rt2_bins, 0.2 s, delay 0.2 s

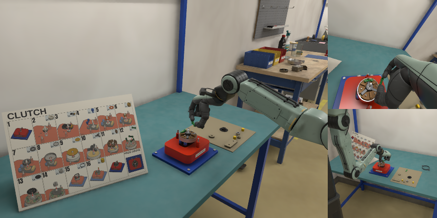R 600 149 134, 9 23 -97, 98 -21 4, 14, tips 23 32 129, 23 78 131, 8 54 76, -13 51 68. Base. Camera -148 694 587, 81 -43 -39, -46 -89 3

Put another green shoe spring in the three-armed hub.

0 127 129 123 128 128 128 255 128 128 128 128 128 128 128 128 128 128 128 128 128 128 128
